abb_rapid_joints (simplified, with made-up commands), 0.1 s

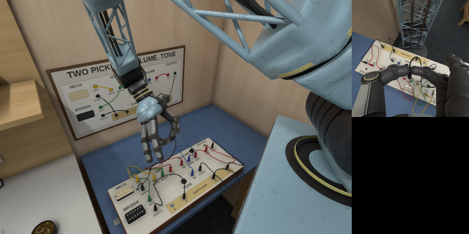R joints -21 52 -35 114 22 66 -118, 461 -67 263, -67 3 -74, 4 100 0, 1, tips 0 -14 157, 30 95 177, 0 10 160, -30 98 175. Torso joints 777. Base. Camera 182 341 724, 44 -68 -59, -84 -55 2
MoveAbsJ [-20.7,52.5,-35.0,113.7,21.7,66.3,-117.9], v10, fine, tool0;
g_MoveTo 1.1;
Set_thumb [0.0,-14.1,157.5];
Set_index [30.3,95.1,176.5];
Set_middle [0.0,10.3,160.1];
Set_ring [-30.3,98.3,175.4];
Set_torso [777.0];
Set_base [0.0,0.0,0.0];

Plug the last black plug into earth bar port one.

MoveAbsJ [-24.5,56.6,-33.0,113.2,18.0,67.0,-118.7], v200, fine, tool0;
g_MoveTo 0.0;
Set_thumb [0.0,2.6,145.7];
Set_index [30.3,94.1,176.5];
Set_middle [0.0,-15.7,141.1];
Set_ring [-30.3,98.0,175.5];
